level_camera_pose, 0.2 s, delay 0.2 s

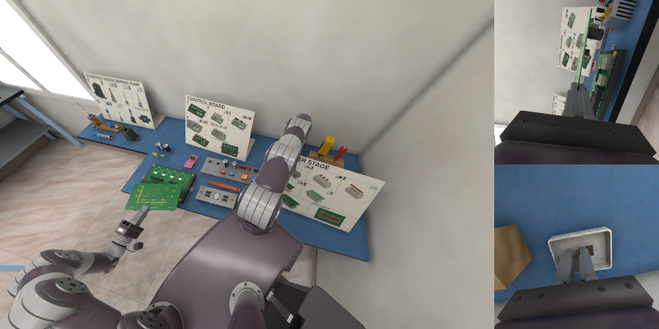R 291 824 629, -1 100 0, -94 0 35, 14. L -454 729 231, 38 -1 93, 0 100 1, 2. Base. Head -49 57. Camera 844, 0 84 54, 100 0 0
R573706407499600500406500535014 L387682308538499593500600501002 B500500500 E500500

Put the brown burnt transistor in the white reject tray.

R572698407499600499406500535014 L387682308538499593500600501000
